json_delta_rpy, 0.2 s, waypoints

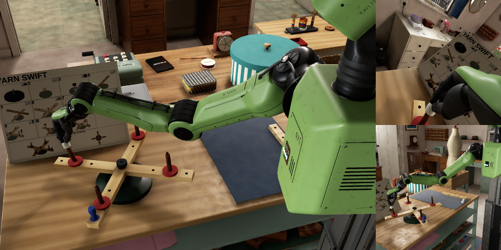R 673 -433 161, 5 -1 -100, 76 -64 4, 0, tips 17 47 123, 25 58 127, 6 49 125, -10 42 59. Base. Camera 331 543 947, -3 -80 -60, -100 3 1

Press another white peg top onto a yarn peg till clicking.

{"arm": {"position": {"x": -8.1, "y": -1.7, "z": -22.0}, "rotation": {"roll": 0.6, "pitch": 2.3, "yaw": -0.1}, "thumb": {"thumb_x": -1.8, "thumb_y": 1.9, "thumb_z": -0.5}, "index": {"index_x": -2.6, "index_y": -8.9, "index_z": -3.0}, "middle": {"middle_x": -0.3, "middle_y": -2.9, "middle_z": -1.2}, "ring": {"ring_x": 0.0, "ring_y": 0.0, "ring_z": -0.1}}}
